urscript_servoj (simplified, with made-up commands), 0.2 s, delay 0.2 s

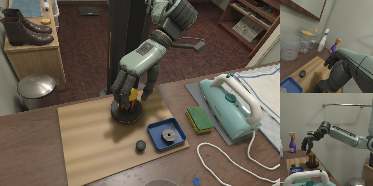R joints 29 -1 115 -34 -76 59, 472 -332 139, 24 -18 -95, 4 -98 20, 51, tips 20 22 149, 31 93 150, 8 92 150, -13 48 79. Torso joints 776. Camera 727 -541 532, -50 44 -74, 51 85 15
servoj([0.5003, -0.0195, 2.0117, -0.5897, -1.3342, 1.0271])
rq_move(142)
set_thumb([0.020, 0.022, 0.149])
set_index([0.031, 0.093, 0.150])
set_middle([0.008, 0.092, 0.150])
set_ring([-0.013, 0.048, 0.079])
set_torso([0.776])

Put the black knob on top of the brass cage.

servoj([0.5518, -0.0002, 1.9162, -0.4423, -1.1372, 0.7575])
rq_move(151)
set_thumb([0.020, 0.024, 0.149])
set_index([0.031, 0.089, 0.150])
set_middle([0.008, 0.091, 0.150])
set_ring([-0.013, 0.048, 0.080])
